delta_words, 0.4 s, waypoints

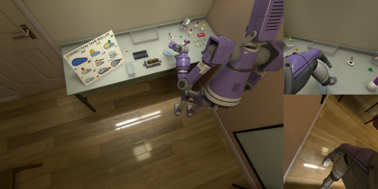R 977 1506 591, -16 86 49, -5 49 -87, 96, tips 15 -12 123, 21 106 124, 4 106 125, -13 107 122. L 367 1009 925, 28 81 52, 83 7 -55, 21, tips 15 -22 124, 15 -71 125, 6 -43 74, -10 -40 66. Base. Camera 1917, 5 93 37, 100 -5 0

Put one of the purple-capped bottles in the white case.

R right 1t500500500m500500500r500500500 L right 108 up 5 away 56 cw 15 tipright 3 close 7t500494499i500507499m500500498r500500499 B500500500
